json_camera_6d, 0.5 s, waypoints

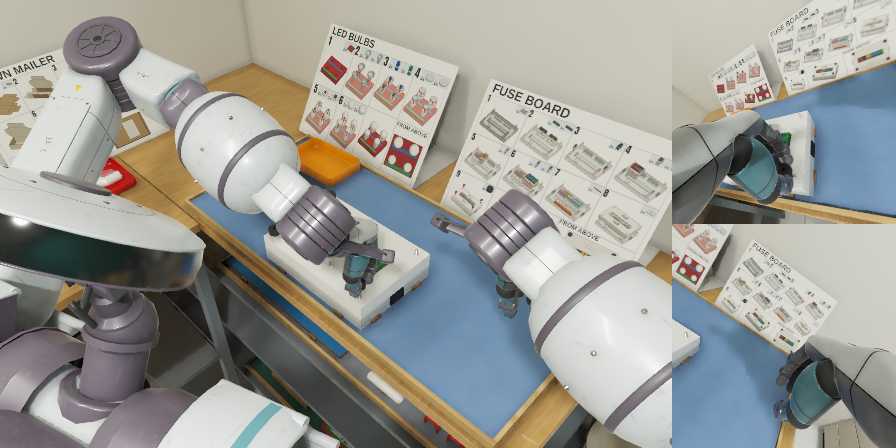R 283 116 861, 5 76 65, 72 -48 51, 22, tips 21 37 153, 34 79 154, 9 79 155. L 40 98 971, 5 76 65, -29 64 -71, 15, tips 20 -39 152, 34 -74 155, 9 -75 155. Camera 824, -6 -76 -65
{"right": {"position": [0.283, 0.116, 0.861], "rotation": [-0.697, -0.436, 0.569, 0.715, -0.482, 0.506], "gripper": 0.022, "thumb": [0.021, 0.037, 0.153], "index": [0.034, 0.079, 0.154], "middle": [0.009, 0.079, 0.155]}, "left": {"position": [0.040, 0.098, 0.971], "rotation": [0.955, 0.152, -0.256, -0.293, 0.636, -0.714], "gripper": 0.015, "thumb": [0.020, -0.039, 0.152], "index": [0.034, -0.074, 0.155], "middle": [0.009, -0.075, 0.155]}}

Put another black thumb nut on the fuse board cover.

{"right": {"position": [0.283, 0.116, 0.861], "rotation": [-0.697, -0.436, 0.569, 0.715, -0.482, 0.506], "gripper": 0.023, "thumb": [0.021, 0.036, 0.153], "index": [0.033, 0.079, 0.155], "middle": [0.009, 0.079, 0.155]}, "left": {"position": [0.041, 0.101, 0.972], "rotation": [0.955, 0.152, -0.256, -0.293, 0.636, -0.714], "gripper": 0.000, "thumb": [0.023, -0.054, 0.148], "index": [0.032, -0.065, 0.152], "middle": [0.009, -0.066, 0.151]}}
